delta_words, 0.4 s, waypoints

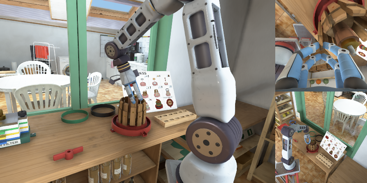R 13 244 718, 42 91 3, -5 -1 100, 3, tips 19 -9 147, 18 10 147, -18 5 146, -18 -6 145. Camera 437, 2 28 96, 100 -7 0

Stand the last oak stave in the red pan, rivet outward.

R left 1 down 11 away 8 tipaway 0 close 3t500514494i500481490m500484491r500516491
